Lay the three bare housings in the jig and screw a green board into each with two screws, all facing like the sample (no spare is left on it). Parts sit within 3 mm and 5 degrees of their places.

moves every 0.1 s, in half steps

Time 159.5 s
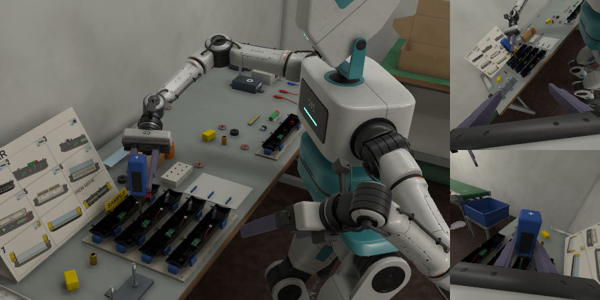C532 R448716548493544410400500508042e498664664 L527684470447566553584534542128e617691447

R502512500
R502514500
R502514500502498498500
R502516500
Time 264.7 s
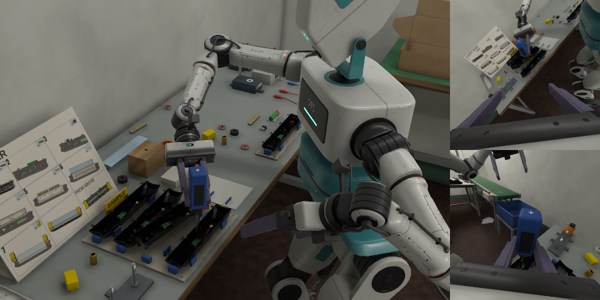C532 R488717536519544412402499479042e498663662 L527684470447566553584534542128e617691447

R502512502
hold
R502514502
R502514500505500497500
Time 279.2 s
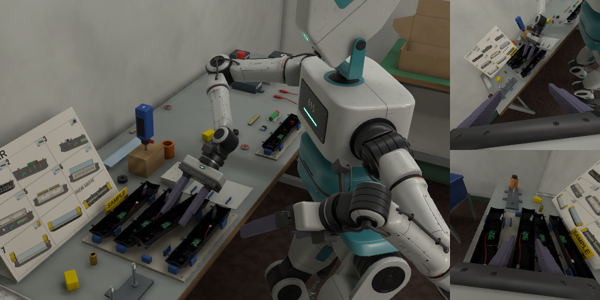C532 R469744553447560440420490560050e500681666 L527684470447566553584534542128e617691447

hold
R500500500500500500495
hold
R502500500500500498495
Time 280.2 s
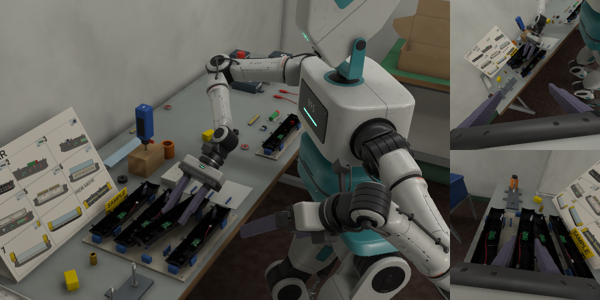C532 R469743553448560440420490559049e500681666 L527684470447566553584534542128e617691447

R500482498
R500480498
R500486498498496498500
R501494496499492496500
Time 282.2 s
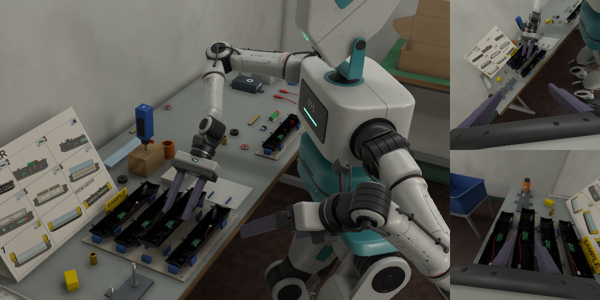C532 R471740551464564432411500546049e500671667 L527684470447566553584534542128e617691447

R498526498498500500500
R498528498
R500524500
R500522500
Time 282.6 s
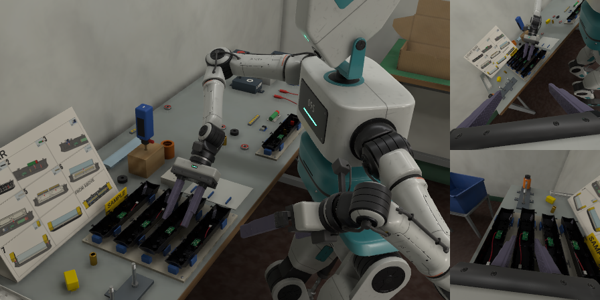C532 R471745550465563431411500546049e500676667 L527684470447566553584534542128e616691447

R500520500
R500514500
hold
hold
R500508500500500498515
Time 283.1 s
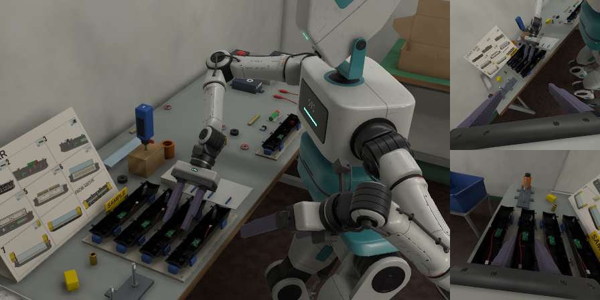C532 R471747550465563431411500546049e500678667 L527684470447566553584534542128e617691447

hold
hold
hold
hold
hold
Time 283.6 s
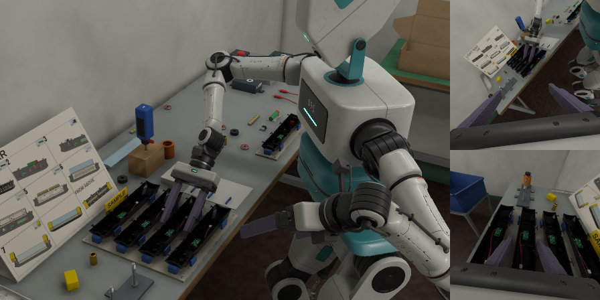C532 R471748550465563431411500546064e500678667 L527685470447566553584534542128e617691447

hold
hold
hold
hold
hold
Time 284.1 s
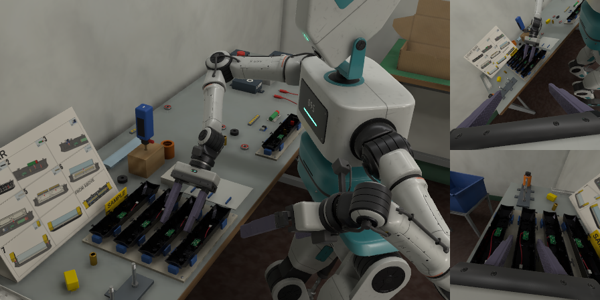C532 R471748550465564431411501546064e500678666 L527684470447566553584534542128e617691447

hold
hold
R500496500e498490500
R500478500e496474499
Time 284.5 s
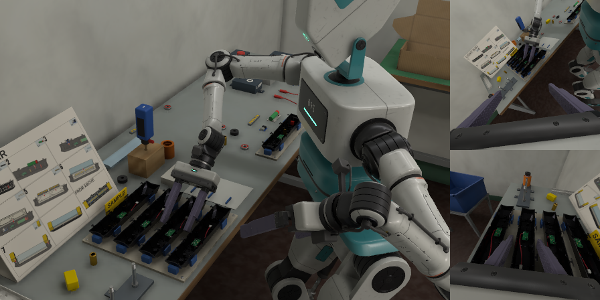C532 R471748550465564431411501546064e500678666 L527684470447566553584534542128e617691447

R500458502
R501444513500500502500
R503434525
R505430542498500502500
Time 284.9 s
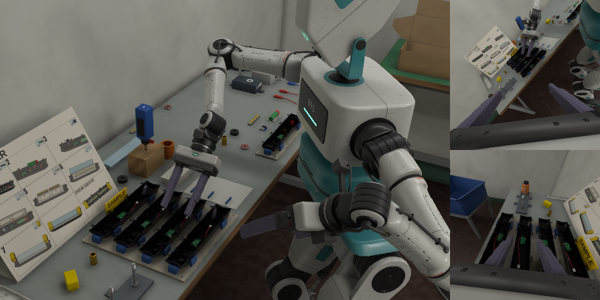C532 R471734554464563431411500546064e501669670 L527684470447566553584534542128e617691447

R508432559496500501500e538448563
R510434570496500501500e550446574
R511436574496498501500e560452572
R511442574495498503500e569458572
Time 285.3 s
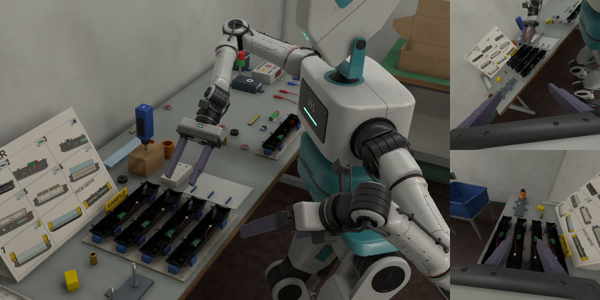C532 R474720570464560428411500545064e512658686 L527685470447566553584534542128e617691447

R509448571e573476571
R508462557498500502500e562498556
R506480540498498502500
R502492521
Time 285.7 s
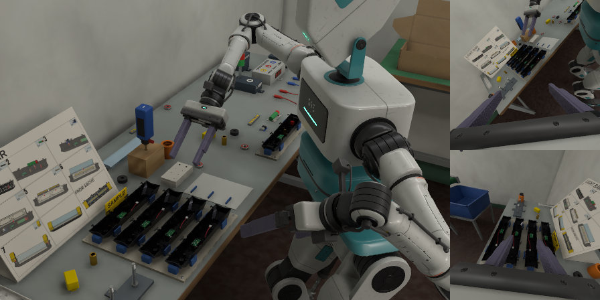C532 R475713581463557427411500545064e525656698 L527684470447566553584534542128e617691447

R501498506500500500500
hold
hold
hold
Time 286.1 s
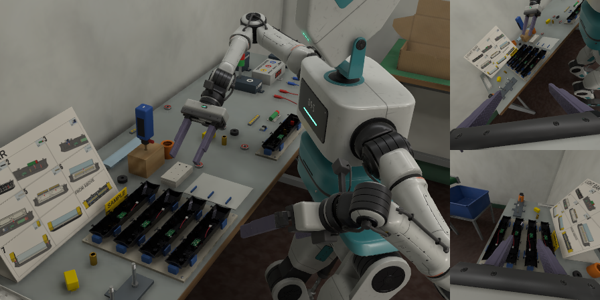C532 R475713581463557427411500545064e526656699 L527684470447566553584534542128e617691447

hold
hold
hold
hold
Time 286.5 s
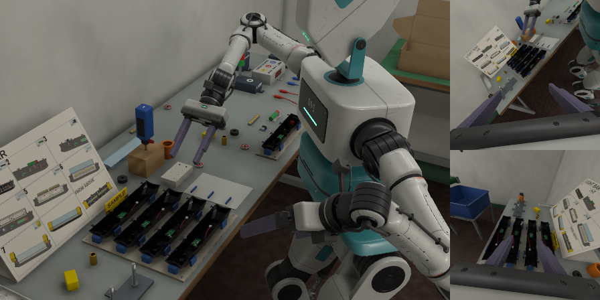C532 R475713581463557427411500545064e526656699 L527684470447566553584534542128e617691447

hold
hold
hold
hold
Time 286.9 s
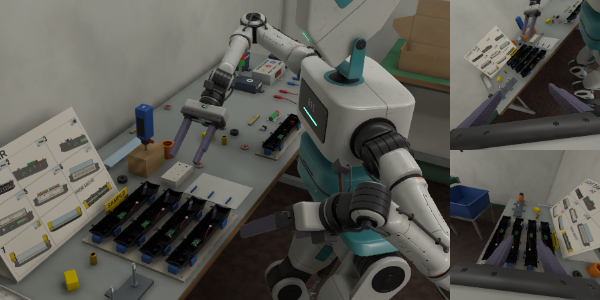C532 R475713581463557427411500545064e526656699 L527684470447566553584534542128e617691447

done
